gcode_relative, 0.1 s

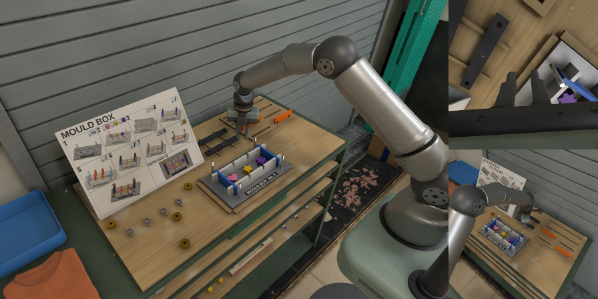R 650 61 98, 0 0 -100, -75 -66 0, 21. Camera -15 710 807, 59 -49 -64, -65 -76 0

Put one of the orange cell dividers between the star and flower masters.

G91 G1 X15.1 Y-22.7 Z-1.7 A0.0 B0.1 C-6.9 S20.8
